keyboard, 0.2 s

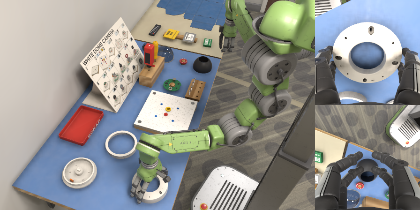R 385 912 1300, 0 100 -1, 8 -1 -100, 17, tips 18 -17 147, 18 17 146, -18 16 146, -18 -16 146. L -11 1018 547, 0 100 0, -65 0 -76, 126, tips 18 78 144, 18 -78 145, -18 -78 144, -18 77 145. Base. Camera 1042, 1 72 69, 100 -2 0

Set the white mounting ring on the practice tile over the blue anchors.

L> thumb 0 -3 2 index 0 -3 -2 middle 0 -1 0 ring 0 2 -1
